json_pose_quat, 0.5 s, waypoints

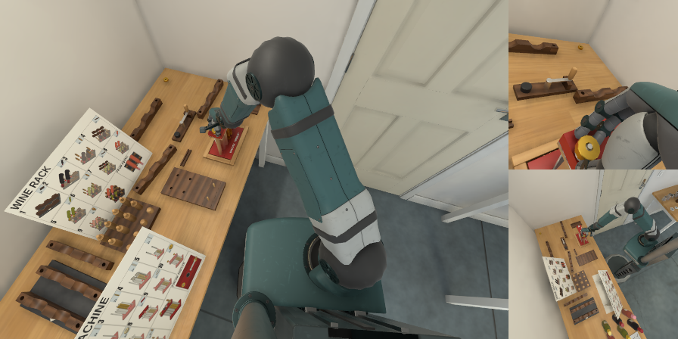R 528 366 196, -7 19 -98, 94 35 0, 20, tips 9 27 123, 29 59 126, 6 64 124. Base. Head 4 64. Camera 2 177 929, 44 3 -90, 6 -100 0
{"arm": {"position": [0.528, 0.366, 0.196], "rotation": [0.083, -0.567, -0.818, -0.060], "gripper": 0.020, "thumb": [0.009, 0.027, 0.123], "index": [0.029, 0.059, 0.126], "middle": [0.006, 0.064, 0.124]}, "base": [0.000, 0.000, 0.000], "head": [0.065, 1.110]}

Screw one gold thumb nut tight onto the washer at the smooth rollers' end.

{"arm": {"position": [0.528, 0.365, 0.195], "rotation": [0.085, -0.570, -0.815, -0.061], "gripper": 0.037, "thumb": [0.014, 0.023, 0.124], "index": [0.024, 0.070, 0.125], "middle": [0.006, 0.078, 0.125]}, "head": [0.064, 1.110]}
